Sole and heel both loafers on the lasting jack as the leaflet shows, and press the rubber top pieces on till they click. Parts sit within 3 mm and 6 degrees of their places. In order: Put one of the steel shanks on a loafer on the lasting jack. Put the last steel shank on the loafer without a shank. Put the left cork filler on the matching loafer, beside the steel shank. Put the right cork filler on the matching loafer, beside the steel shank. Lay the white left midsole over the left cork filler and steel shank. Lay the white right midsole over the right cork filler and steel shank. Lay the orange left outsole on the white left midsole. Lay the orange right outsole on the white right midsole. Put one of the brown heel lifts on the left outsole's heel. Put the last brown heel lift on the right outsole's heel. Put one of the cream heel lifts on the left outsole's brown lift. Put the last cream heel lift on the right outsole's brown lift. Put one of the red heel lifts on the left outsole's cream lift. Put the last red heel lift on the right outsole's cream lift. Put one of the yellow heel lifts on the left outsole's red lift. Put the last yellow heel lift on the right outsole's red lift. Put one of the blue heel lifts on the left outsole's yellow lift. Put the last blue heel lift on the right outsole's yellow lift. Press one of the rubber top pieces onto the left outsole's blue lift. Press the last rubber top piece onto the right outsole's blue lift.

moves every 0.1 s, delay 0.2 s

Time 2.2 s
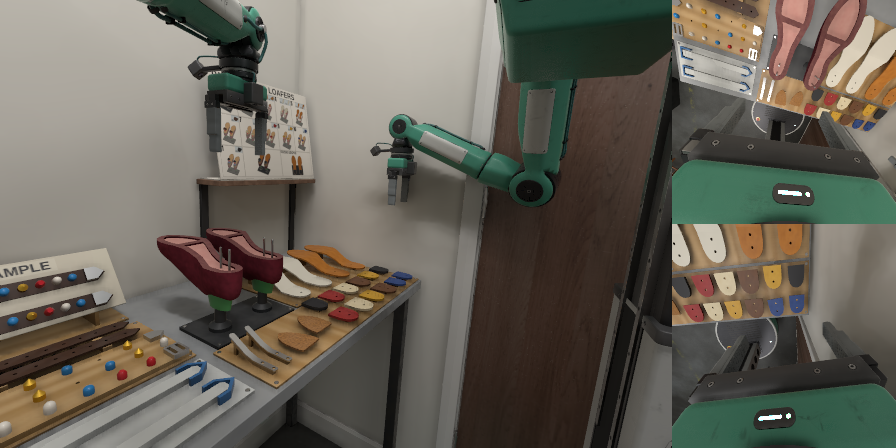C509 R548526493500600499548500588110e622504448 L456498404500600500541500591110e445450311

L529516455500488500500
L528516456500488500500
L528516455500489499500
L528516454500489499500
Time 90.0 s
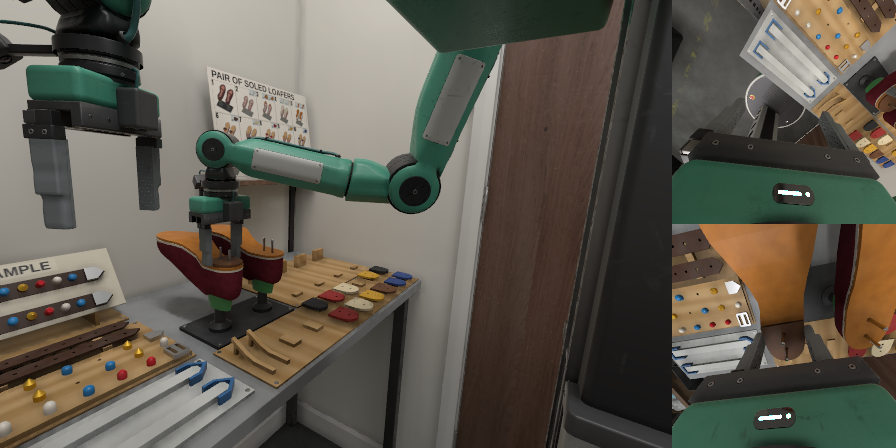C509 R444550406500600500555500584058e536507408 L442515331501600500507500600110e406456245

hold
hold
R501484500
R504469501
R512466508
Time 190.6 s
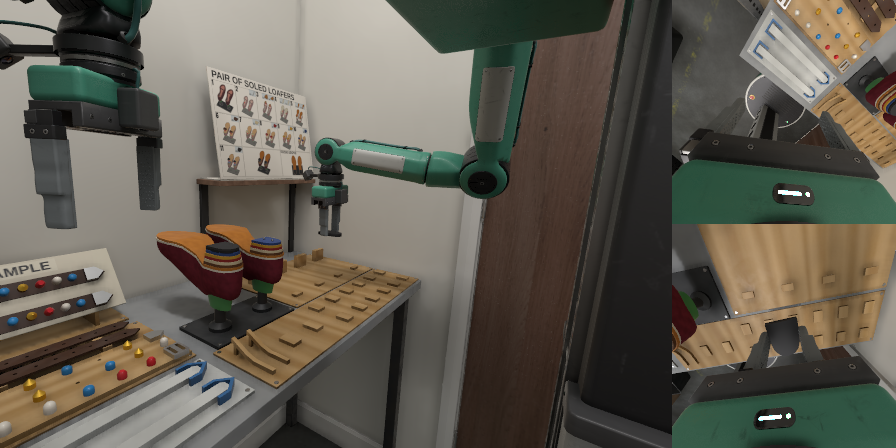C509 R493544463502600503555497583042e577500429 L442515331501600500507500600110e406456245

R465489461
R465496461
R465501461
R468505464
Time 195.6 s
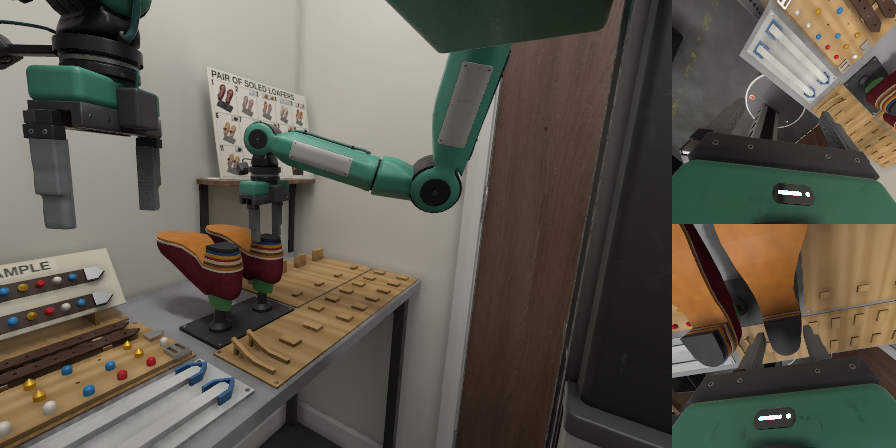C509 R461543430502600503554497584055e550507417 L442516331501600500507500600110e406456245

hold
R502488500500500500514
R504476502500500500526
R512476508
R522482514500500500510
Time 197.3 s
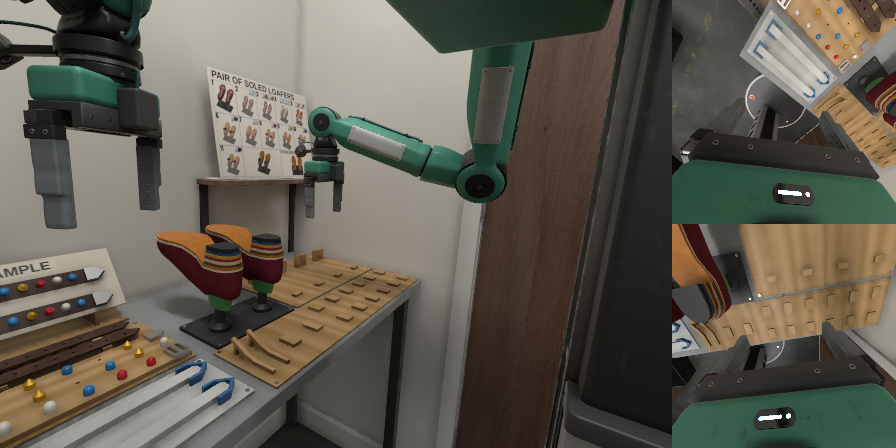C509 R493531451502600503554497584108e578501427 L442516331501600500507500600110e406456245

hold
hold
hold
hold
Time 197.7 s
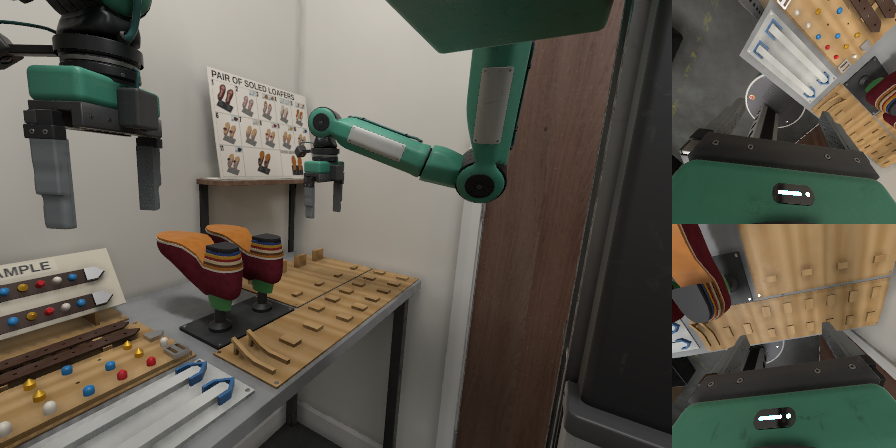C509 R493531451502600503554497584108e578501427 L442515331501600500507500600110e406456245

hold
hold
hold
hold
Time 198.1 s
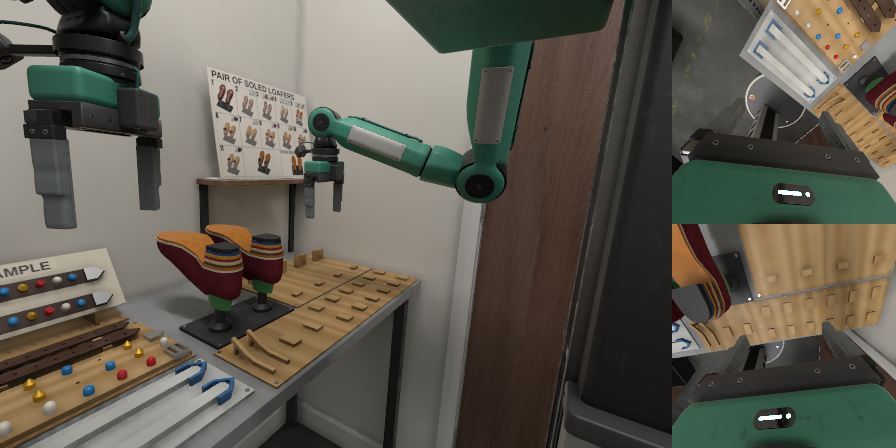C509 R493531451502600503554497584108e578501427 L442516331501600500507500600110e406456245

done
